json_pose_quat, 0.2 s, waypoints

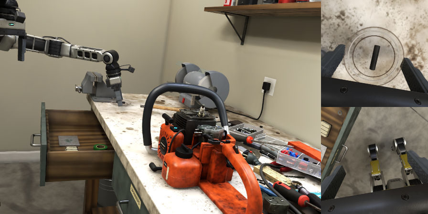R 336 60 1089, 0 0 -100, 0 -100 0, 110. L 466 582 894, 27 16 -95, 51 -86 0, 99. Camera 1173 -634 1233, -37 90 -24, 90 41 13
{"right": {"position": [0.336, 0.060, 1.089], "rotation": [0.000, -1.000, 0.000, 0.000], "gripper": 0.110}, "left": {"position": [0.466, 0.582, 0.894], "rotation": [0.040, -0.953, -0.260, -0.151], "gripper": 0.099}}

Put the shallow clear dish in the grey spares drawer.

{"left": {"position": [0.468, 0.582, 0.904], "rotation": [0.040, -0.953, -0.258, -0.151], "gripper": 0.095}}
